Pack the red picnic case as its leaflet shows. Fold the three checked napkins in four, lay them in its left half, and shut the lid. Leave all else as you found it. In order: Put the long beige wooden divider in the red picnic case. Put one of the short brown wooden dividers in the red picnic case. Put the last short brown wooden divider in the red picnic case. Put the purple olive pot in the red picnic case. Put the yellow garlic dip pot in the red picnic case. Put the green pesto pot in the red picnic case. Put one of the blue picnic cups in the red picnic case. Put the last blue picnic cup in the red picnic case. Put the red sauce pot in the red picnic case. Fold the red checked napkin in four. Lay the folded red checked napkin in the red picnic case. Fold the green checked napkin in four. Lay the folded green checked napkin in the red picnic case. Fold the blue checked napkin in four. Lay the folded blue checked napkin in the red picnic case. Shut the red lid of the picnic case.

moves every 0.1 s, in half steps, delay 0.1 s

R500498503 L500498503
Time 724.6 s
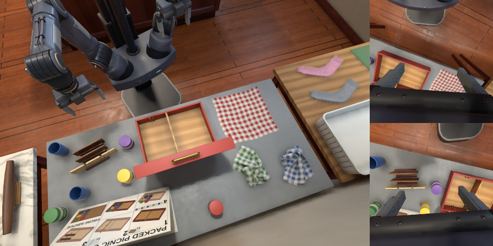C567 R408655335500600500582500557110e380609407 L491635409500600500582500557110e491609480

B503497497
B509490490
B518481481
B526471472
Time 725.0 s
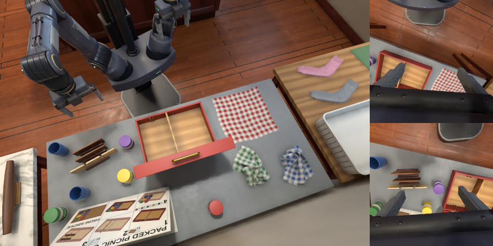C567 R404654330500600500584500555110e377609402 L488634402500600500584500554110e490609472

B533463464
B538457458
B541453454
B541453453
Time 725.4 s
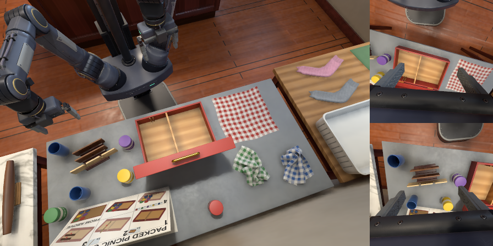C567 R381655309500600500590500544110e363609385 L473635371500600500590500544110e483609441

B540455455
B537459459
B531465466
B524472473
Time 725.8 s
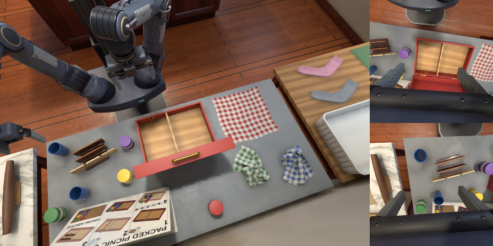C567 R355655292500600500594500533110e347609370 L454635342500600501595500533110e473609410

B516482482
B508492491
hold
hold
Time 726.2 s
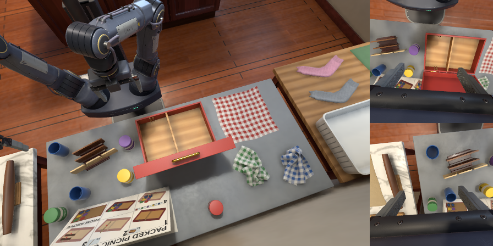C567 R347655289500600500596500530110e342609366 L448634335500600500596500529110e470609402

R499500502
hold
hold
L500500503
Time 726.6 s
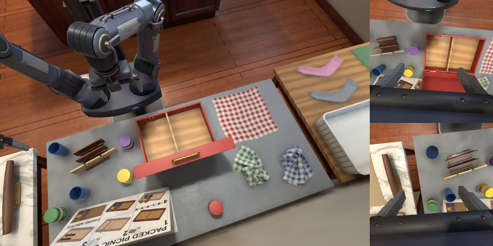C567 R347655289500600500596500530110e342609366 L448635334500600500596500529110e470609402

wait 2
R505502504500504500500 L509502505500504500500
R510508503500510500460 L518504506499508502500
R519514505500516500460 L533508510497516500500
R528520507500522500460 L546510513494522501500
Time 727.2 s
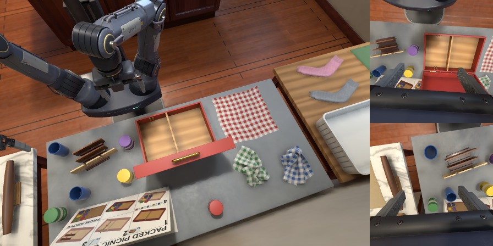C567 R350657289500600500597500523110e342609366 L452636335500600500597500523110e472609405

R535524507500530500500 L556514516494528501500
R538528507500534500500 L565516518496532502500
R539532508500536500460 L569518519495534503500
R541532509500536500460 L569516519493534502500
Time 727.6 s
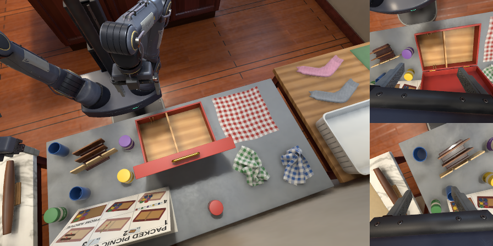C567 R357663290500600501600500498070e344608367 L465639339497600496600503500110e476610413

R541530509498536499460 L569516519494534501500
R541530507498534499500 L569518519494534501500
R538530507500534500500 L569518519493534502500
R539532508500536500500 L569516519493536502500
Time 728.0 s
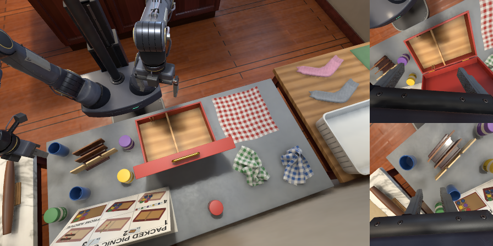C567 R366670291500600500596500472030e347608367 L481644342494600492597504474110e478610421

R539532508500536500500 L566518519494536501500
R541532507500536500500 L568518520494534501500
R541530507498536499500 L569518519494534501500
R539530508498536499500 L569516519494536501500
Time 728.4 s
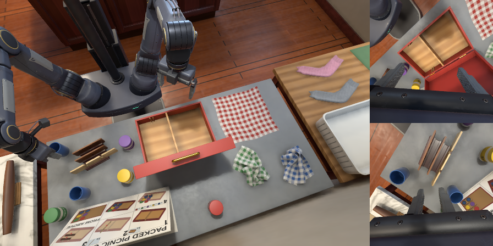C567 R375678293500600500585500447030e352608366 L496648346490599490586504450110e479611424

R538530507500536500500e536500500 L566516519494534501500
R541532507500538500500 L568518520493534502500
R541532507500536500500 L569518519493536502500
R535534507498534499500 L566516519494534501500
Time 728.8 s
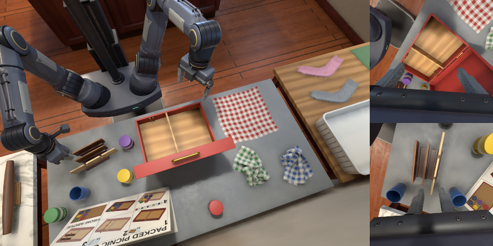C567 R384685294499600500567501426030e360608366 L511652350485598489570502429110e479611422

R531538506498528499500 L558516517496530499500
R523544506500524500500 L549512516496526499500
R515550504500516500500 L533508510497518500500
R509556502498508499500 L519504508497512500500
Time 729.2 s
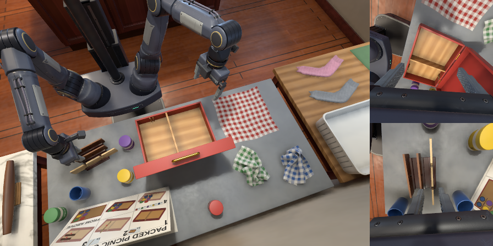C567 R390694295499600500553500415030e366609364 L521655353483598489555500417110e480611417

R503554502498504499500 L509500505
R499544502
R499534502
R499522502
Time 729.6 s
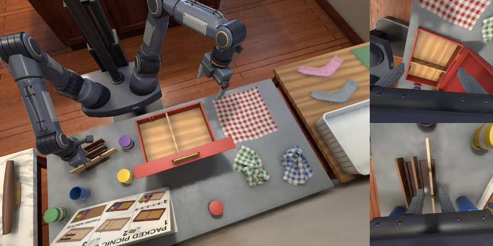C567 R390705295500600500551500414030e369610362 L523655353482598488553500415110e481611417

R499510502
hold
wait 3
R496498502 L496498502
hold
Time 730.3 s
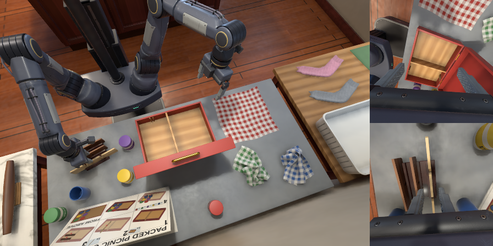C567 R390706295500600500551500414030e370611361 L523655353482598489553500415110e481611417

hold
hold
R499504502
R497510500
R497520500
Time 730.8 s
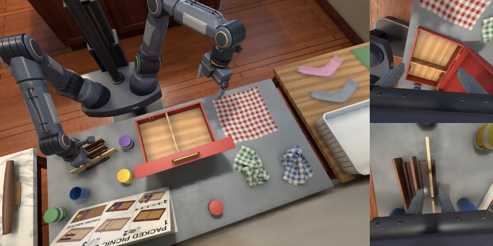C567 R390707295500600499551500414030e370611361 L523655353482598488553500415110e481611417

R498528503501500498500
R498536503
R497540500
R497538500500500500500
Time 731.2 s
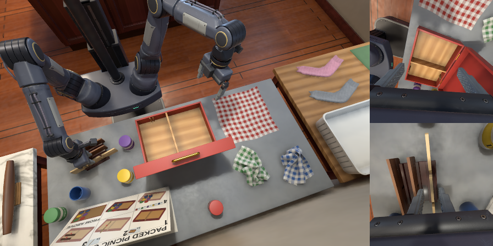C567 R390715295500600500551500414030e372612357 L523655353482598488553500415110e481611417

R499532502
R499522502
R499516502
hold
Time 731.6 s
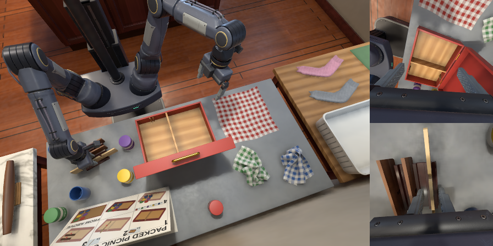C567 R390720295500600500551500414030e374614355 L523655353482598488553500415110e480611417

hold
hold
R499498502500500500470
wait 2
R497500500
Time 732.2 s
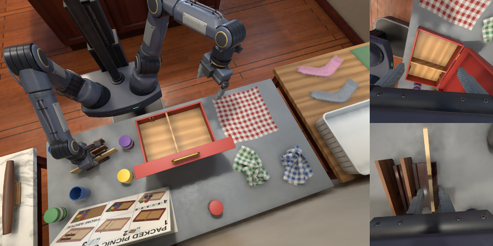C567 R390721295500600500551500414025e375614355 L523655353482598488553500415110e480611417

hold
hold
hold
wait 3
R499494502
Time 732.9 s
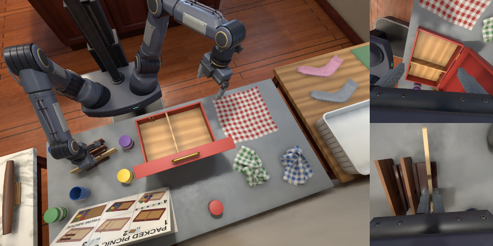C567 R390721295500600500551500414005e374614355 L523655353482598489553500415110e481611417

R499486502
R499476502
R499466502
R499452502
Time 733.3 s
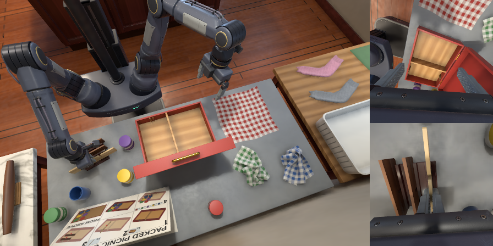C567 R390716295500600500551500414005e373613357 L523655353482598489553500415110e480611417

R499442502
R497432500e485488526
R499430502
R506432505500496500500
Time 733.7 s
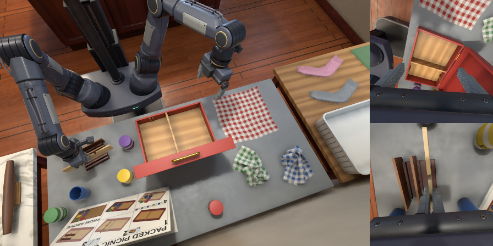C567 R390702295500600500551500414005e369610362 L523655353482598489553500415110e481611417

R517440508500490500500
R530456513500484500500
R543472516500476500500
R555488523500470500500
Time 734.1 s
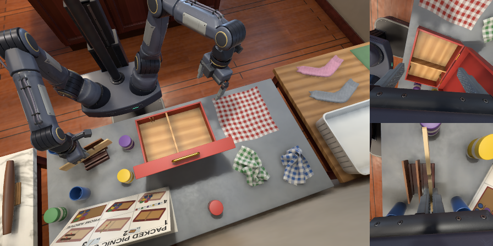C567 R396693297500600500561500421005e367609366 L523655353482598489553500415110e481611417

R566496526500466500500
R569500529500464500500
R569500526501464498500
R569500526501464498500
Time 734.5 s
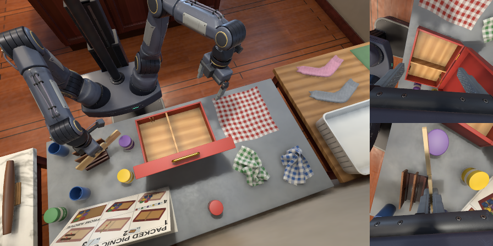C567 R411692303500600500580500439005e372610366 L523655353482598489553500415110e481611417

R566500526500464500500
R569500529498462499500
R567502528498464499500
R569500526501464498500
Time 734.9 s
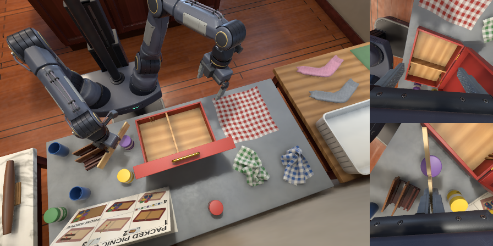C567 R426693308500600500593500463005e378611366 L523655354482598488553500415110e480611417

R569500529501464498500
R569500529500464500500
R567500528498464499500e542514502
R567500525498464499500
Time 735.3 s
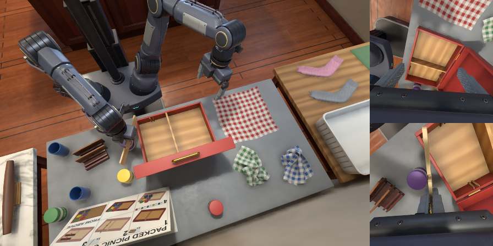C567 R441693314500600500599500490005e386614366 L523655353482598489553500415110e480611417

R566500526501464498500
R567500528501464498500
R564502525498466499500
R554508522498470499500
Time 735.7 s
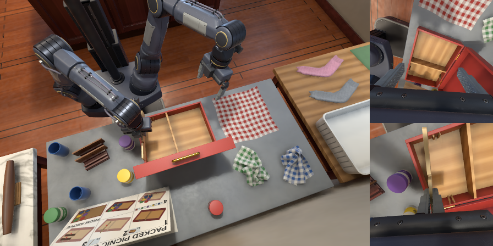C567 R456694320500600500599500516005e394618365 L523655353482598489553500415110e480611417

R544516519500476500500
R529526512501484498500
R517536508501490498500
R506538502
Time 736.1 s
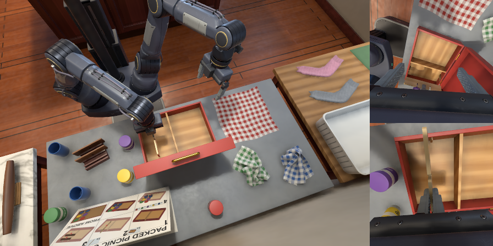C567 R463699322500600501596500529005e399622364 L523655353482598488553500415110e480611417

R500532503
R498522503498500499500
R499514502
R497506500
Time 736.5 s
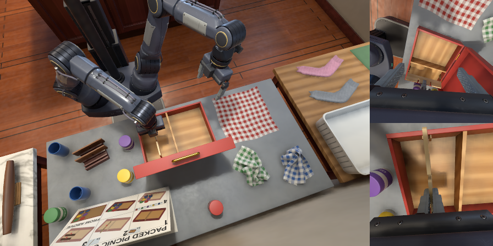C567 R464705323500600500595500530005e401623363 L523655354482598488553500415110e480611417

hold
hold
hold
R498500503
R498502503
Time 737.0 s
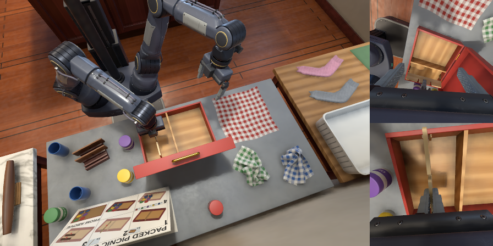C567 R464705323500600500595500530005e401623363 L523655353482598488553500415110e480611417

R498504503
R497508500499500502500
R497510500
R499510502
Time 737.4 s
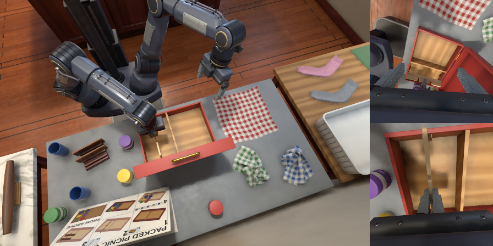C567 R464707323500600500595501530005e401623363 L523655353482598489553500415110e480611417

R498510503
R497508500
R497508500
R497510500
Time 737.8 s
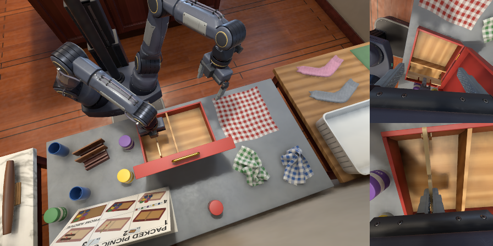C567 R464710323500600500595500530005e402624363 L523655353482598489553500415110e480611417

R498510503
R499510502
R499510502
R497510500
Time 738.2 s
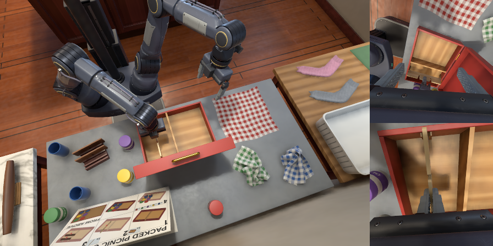C567 R464712323500600500595500530005e403624363 L523655353482598488553500415110e480611417

R497510500
R497510500
R497510500
R497508500
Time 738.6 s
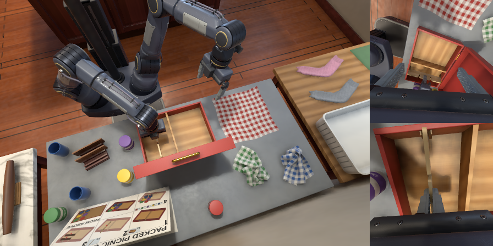C567 R464715323500600500595500530005e403625362 L523655353482598488553500415110e480611417

R498510503
R498510503
R497510500
R498508499
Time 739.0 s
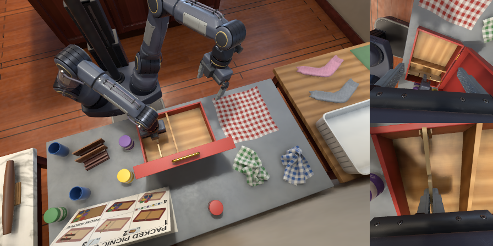C567 R464717323500600500595501530005e404625362 L523655354482598488553500415110e480611417

R499510502
R499510502
R497510500
R497510500
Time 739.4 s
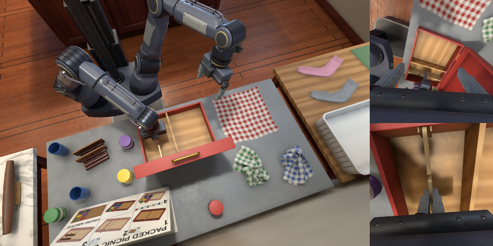C567 R464720323500600500595501530005e405626362 L523655353482598488553500415110e480611417

R498508503
R498506503
hold
R497504500
hold
R497498500500500500500
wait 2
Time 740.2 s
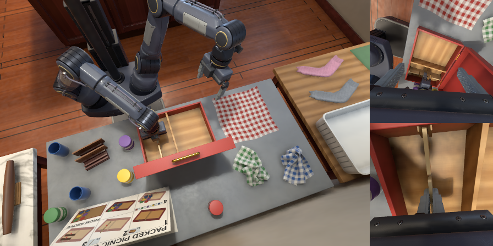C567 R464721323500600500595500530005e405627361 L523655353482598489553500415110e480611417

hold
hold
hold
R499498502500500500523
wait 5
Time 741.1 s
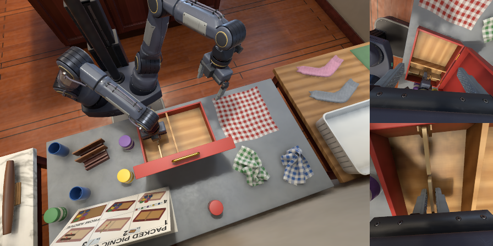C567 R464721323499600500595500530028e405627361 L523655353482598488553500415110e480611417

hold
R497494500
R497486500
R497470500
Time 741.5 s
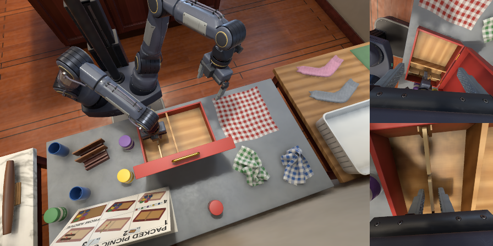C567 R464719323500600500595500530028e405626361 L523655353482598489553500415110e480611417

R498456503
R494440501500502500500
R490432500500504500500
R478434495500508500500
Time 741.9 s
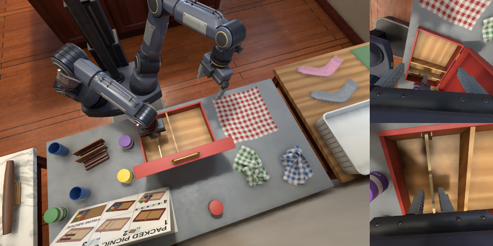C567 R463708323500600500596500528028e401623363 L523655353482598489553500415110e480611417

R465446493500514500500
R446462488500524500500
R433480485500530500500
R422490482500534500500
